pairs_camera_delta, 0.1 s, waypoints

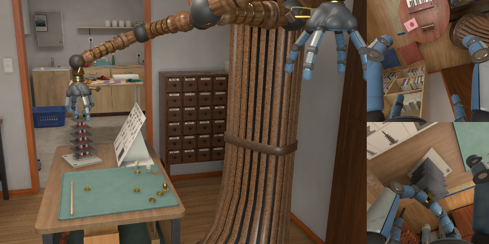R -556 -40 1967, -1 97 25, -82 14 -56, 13, tips 0 -15 163, 116 0 177, 0 17 163, -116 0 177. L 392 -141 1003, -1 97 25, -72 -18 67, 195, tips 0 110 179, 110 0 179, 0 -110 179, -110 0 179. Base. Camera 721, 1 -97 -25

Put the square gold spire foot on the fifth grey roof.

R: position x=+0 y=+3 z=+1 rotation rx=+0.0 ry=-0.5 rz=-0.1 grip=-13 thumb thumb_x=+0 thumb_y=+6 thumb_z=-4 index index_x=+0 index_y=+0 index_z=+0 middle middle_x=+0 middle_y=-8 middle_z=-5 ring ring_x=+0 ring_y=+0 ring_z=+0 | L: position x=-1 y=+1 z=-1 rotation rx=+0.0 ry=+0.0 rz=-0.1 | base forward=+0 left=+0 turn_left=+0.0
